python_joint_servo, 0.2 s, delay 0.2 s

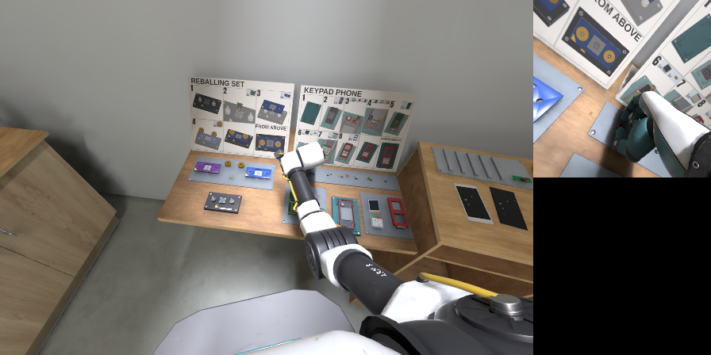R joints 32 1 56 -13 -53 24, 617 -269 9, 0 0 -100, 94 -33 0, 6, tips 18 32 107, 18 62 108, 6 43 74, -10 40 66, -21 39 60. Torso joints 448. Base. Camera 67 -19 701, 61 -12 -78, -20 -98 0
arm.servo_j([0.556, 0.012, 0.981, -0.235, -0.929, 0.412])
arm.gripper.move(0.006)
arm.move_thumb(0.018, 0.032, 0.107)
arm.move_index(0.018, 0.062, 0.108)
arm.move_middle(0.006, 0.043, 0.074)
arm.move_ring(-0.010, 0.040, 0.066)
arm.move_little(-0.021, 0.039, 0.060)
torso.move(0.448)
base.move(0.000, 0.000, 0.000)

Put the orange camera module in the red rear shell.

arm.servo_j([0.557, 0.011, 0.966, -0.238, -0.916, 0.417])
arm.move_thumb(0.018, 0.032, 0.106)
arm.move_index(0.018, 0.061, 0.108)
arm.move_middle(0.006, 0.044, 0.074)
arm.move_little(-0.021, 0.039, 0.059)
